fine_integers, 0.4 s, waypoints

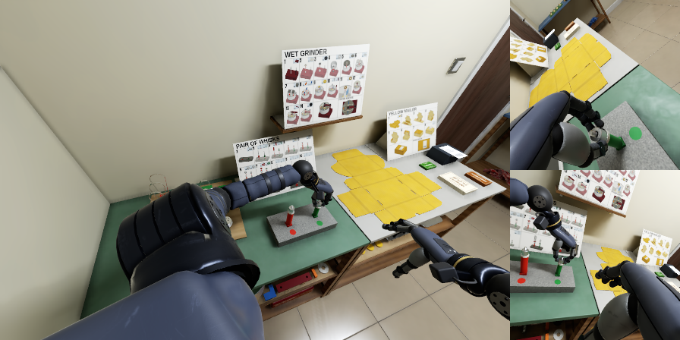R 522 111 279, -8 35 -93, 62 75 23, 96, tips 15 -12 123, 21 106 124, 4 106 125, -13 107 122, -28 104 102. L 567 390 133, 0 0 -100, -98 22 0, 18, tips 15 -31 125, 24 -63 125, 6 -64 126, -11 -43 56, -22 -41 51. Base. Head 61 42. Camera 91 74 770, 36 65 -67, 88 -48 0
52212,11062,27918,-9482,-27541,-4684,9600,1495,-1206,12306,2110,10566,12424,396,10633,12532,-1253,10670,12162,-2814,10436,10222,56726,39005,13326,19657,-24473,34,1768,1536,-3096,12485,2405,-6337,12516,582,-6392,12561,-1052,-4259,5620,-2194,-4140,5108,0,0,0,10692,7292

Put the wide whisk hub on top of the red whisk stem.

52210,11056,27922,-9481,-27541,-4686,9600,1492,-1200,12307,2112,10562,12425,393,10631,12533,-1256,10666,12164,-2816,10434,10224,56720,38990,13329,19658,-24473,33,5294,1532,-1140,12391,2408,-8165,12523,584,-8209,12467,-1052,-4159,6020,-2103,-3922,5624,-19,8,1,10686,7292
